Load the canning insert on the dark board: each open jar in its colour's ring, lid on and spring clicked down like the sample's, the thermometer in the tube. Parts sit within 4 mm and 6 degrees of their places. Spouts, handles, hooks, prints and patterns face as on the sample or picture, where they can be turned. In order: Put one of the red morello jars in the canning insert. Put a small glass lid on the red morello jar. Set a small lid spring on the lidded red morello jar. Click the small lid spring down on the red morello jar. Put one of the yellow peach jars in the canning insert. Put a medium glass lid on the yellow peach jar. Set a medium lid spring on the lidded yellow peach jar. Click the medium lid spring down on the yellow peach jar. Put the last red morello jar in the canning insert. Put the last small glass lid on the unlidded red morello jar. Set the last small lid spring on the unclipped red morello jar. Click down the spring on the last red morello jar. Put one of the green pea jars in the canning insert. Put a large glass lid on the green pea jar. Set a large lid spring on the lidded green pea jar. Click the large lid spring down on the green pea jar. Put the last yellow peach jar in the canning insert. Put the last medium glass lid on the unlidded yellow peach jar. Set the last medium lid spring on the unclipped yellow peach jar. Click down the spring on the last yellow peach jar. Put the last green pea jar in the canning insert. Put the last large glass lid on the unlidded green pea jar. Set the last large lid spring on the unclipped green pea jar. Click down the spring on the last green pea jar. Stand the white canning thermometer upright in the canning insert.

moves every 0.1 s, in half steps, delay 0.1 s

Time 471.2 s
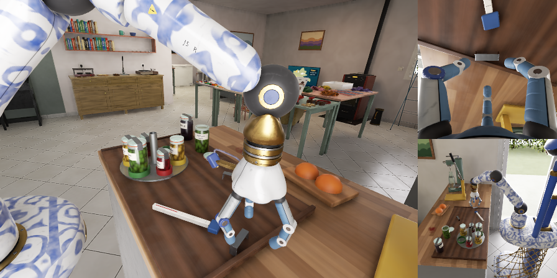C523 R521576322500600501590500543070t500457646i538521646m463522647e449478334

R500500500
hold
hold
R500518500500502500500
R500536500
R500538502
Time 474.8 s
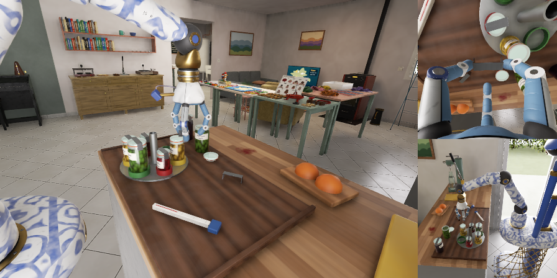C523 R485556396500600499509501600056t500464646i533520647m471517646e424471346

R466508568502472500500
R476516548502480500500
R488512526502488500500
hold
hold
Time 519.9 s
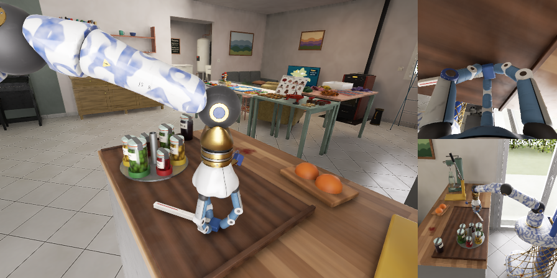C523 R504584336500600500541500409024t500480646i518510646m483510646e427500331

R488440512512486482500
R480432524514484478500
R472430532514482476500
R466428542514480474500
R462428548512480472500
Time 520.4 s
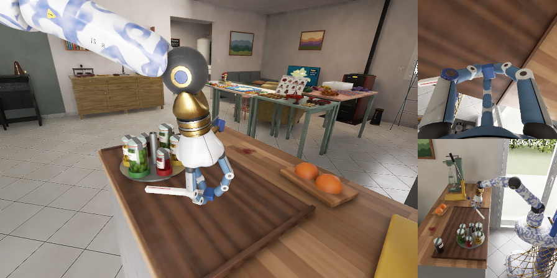C523 R500568342518597514554502416024t500480646i518511646m483510646e414483327

R460428550512482472500i488491494e418442472
R460430550512482472500
R460430552510482472500
R460430550508484470500
R460430552508484470500
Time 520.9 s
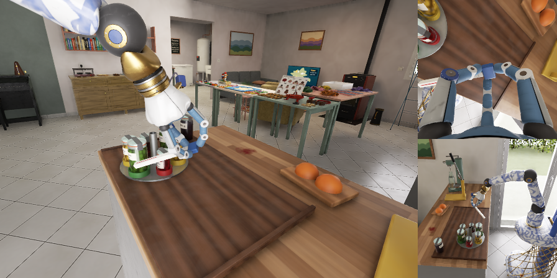C523 R489548356541587529568493427024t500480646i518510646m483510646e392468317

R460430552508484470500
R460430550508484468500
R460432550508486468500
R464436548506488470500
R466442546506488472500
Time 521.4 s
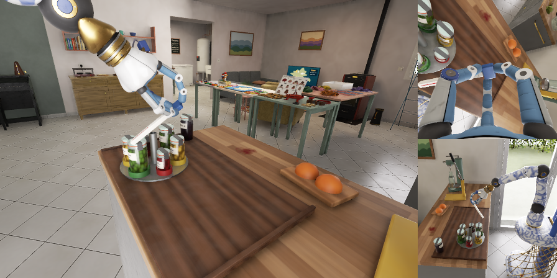C523 R479528370559569542573477435024t500480646i519510646m483510646e378460302

R464446546504488472500
R462448550504488468500
R458458554504490466500
R458478554504490464500
R460492552504492464500
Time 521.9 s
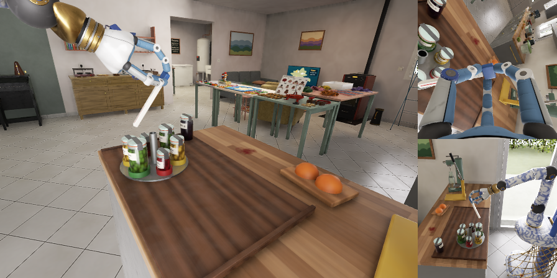C523 R468515385572545552569456442024t500480646i519510646m483510646e362461304

R462500552502492464500
R460504552502494464500e416556586
R462506550502494464500e414574592
R464510548502496464500e420588590
R470518542502498464500t500507497i491495496m508495496e426604588
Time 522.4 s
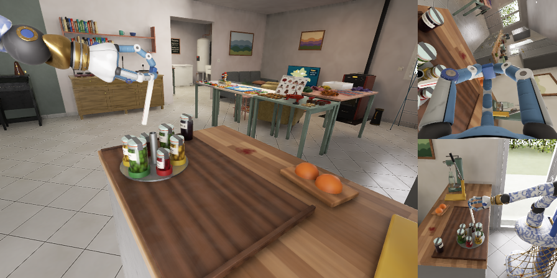C523 R457515399580516558553436444024t500480646i519510646m483510646e339478327

R476524534502498470500e440602576
R484524522500498478500e460584556
R492520510500500486500i492494496m509496496e478554534
hold
hold
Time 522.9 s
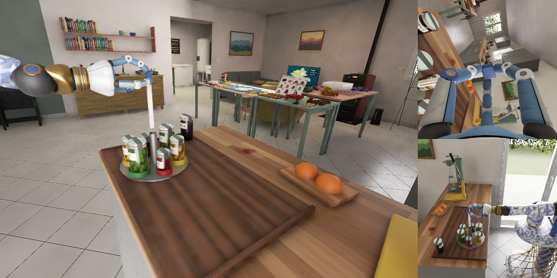C523 R453519405581501558541428444025t500480646i519510646m483510646e330497340

hold
hold
hold
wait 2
R500510496500500498500
R500520494
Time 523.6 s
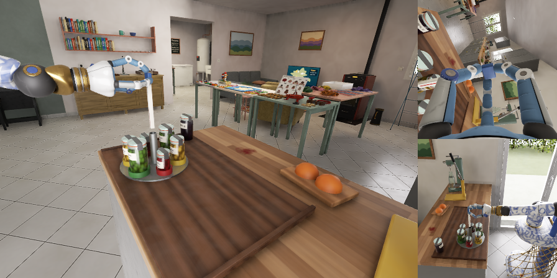C523 R453520404581501558541428444025t500480646i519510646m483510646e330497340

R500518498498500498500
R500514500
R500512500500500500500
R502512498
R502508498
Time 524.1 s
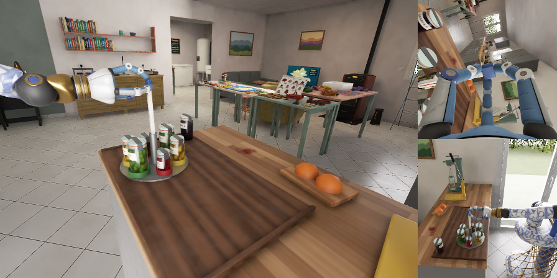C523 R453525404581501558541427444025t500480646i519510646m483510646e329500342

hold
hold
hold
R500514500
R500530500
R500548500
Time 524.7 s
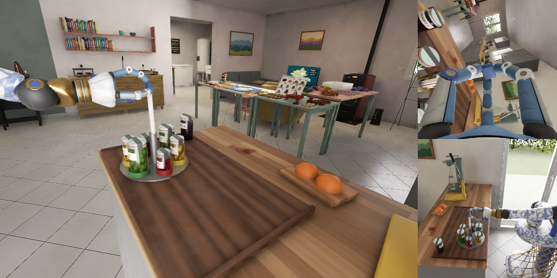C523 R453527404581501558541427444025t500480646i519510646m483510646e329501343

R500562500e496552526
R500570500e498564530
R500572500
R500560498
R500544498
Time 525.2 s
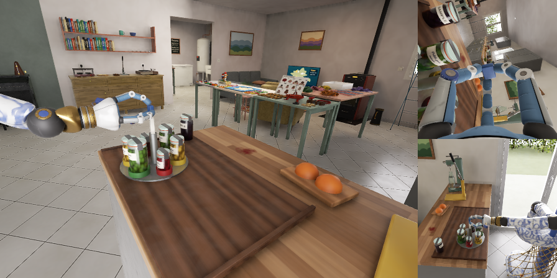C523 R453546404581500558540427444025t500480646i519510646m483510646e328517351

R500528500
R500514500
hold
R500500500
hold
hold
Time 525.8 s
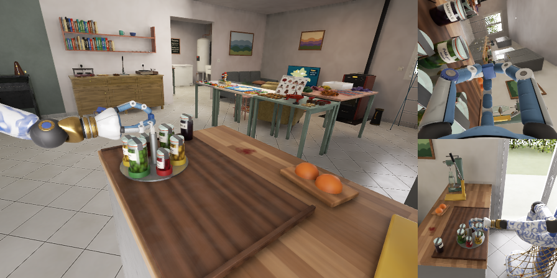C523 R453550404581500558541428444025t500480646i519510646m483510646e329521352

Rt500506497i493495497m506496497
Rt500502499i498498499m502499499
Rt500499500i501500500m499500500
Rt500499500i501501500m499501500
Rt500498500i501501500m499501500
Rt500497500i502501500m498501500
Rt500494500i505503500m495503500
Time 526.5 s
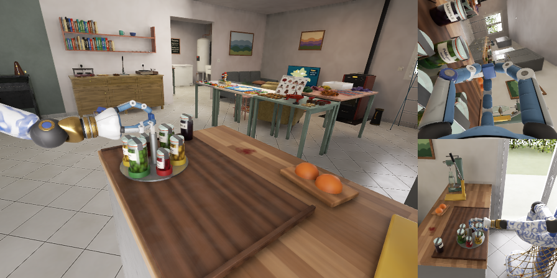C523 R453550404581501558541427444029t500478646i521512647m481511646e329520352

R500500500t500489500i509505500m490505500
Rt500489500i508505500m490505500
hold
Rm496502500
hold
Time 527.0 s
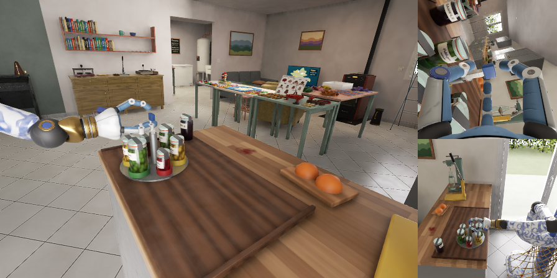C523 R453550404581501558541427444052t500465646i529517647m471517646e329521352

R498498500
R492492498
R486482496
R488458498e488472482
R498434498e496452478
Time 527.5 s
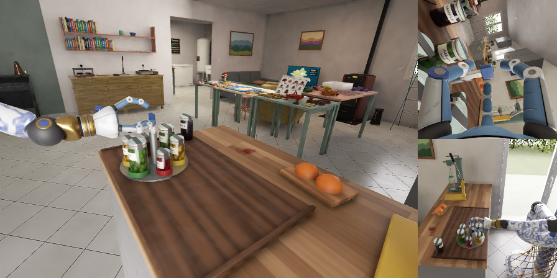C523 R451548404581501559541427444054t500465646i530517647m469518647e327519350

R504418496
R510408488
R522418468
R534436452
R534456454
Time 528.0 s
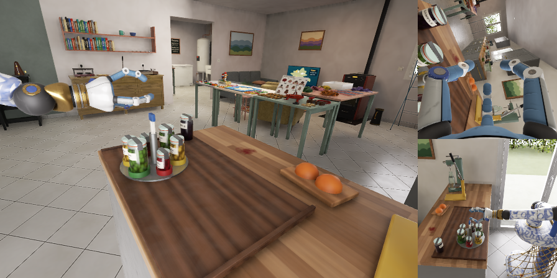C523 R453527400581501558541427445054t500465646i530517647m469518647e329500342

R524472464e522468486
R512486482
hold
hold
hold
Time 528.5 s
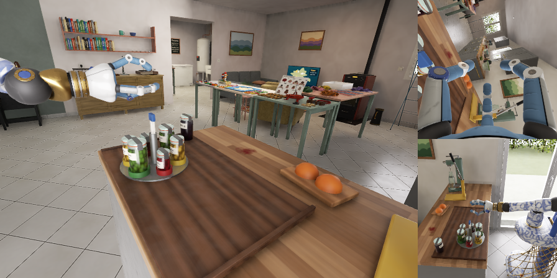C523 R459520393581501558541427445054t500465646i530517647m469518647e335491338

hold
hold
hold
hold
hold
